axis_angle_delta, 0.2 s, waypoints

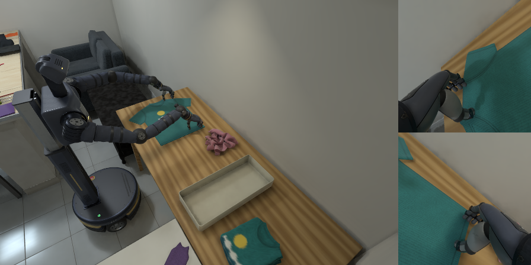R 769 -169 829, 0 0 -100, 100 8 0, 57, tips 15 11 124, 21 83 125, 4 83 125, -12 83 122, -27 85 109. L 734 249 829, 0 0 -100, -100 -8 0, 57, tips 15 -11 124, 21 -82 126, 4 -83 125, -12 -84 122, -27 -85 109. Base. Camera 265 -1228 1896, 33 64 -69, 89 -46 0

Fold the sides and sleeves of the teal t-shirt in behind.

right position: 0.0 0.0 -0.3; gripper: 5.7; thumb: 0.0 -0.1 0.0; index: 0.0 0.0 0.0; ring: 0.0 0.0 0.0; little: 0.0 0.1 0.0
left position: 0.0 0.0 -0.1; gripper: 5.7; thumb: 0.0 0.0 0.0; index: 0.0 0.0 0.0; middle: 0.0 0.0 0.0; ring: 0.0 0.1 0.0; little: 0.0 -0.1 0.0
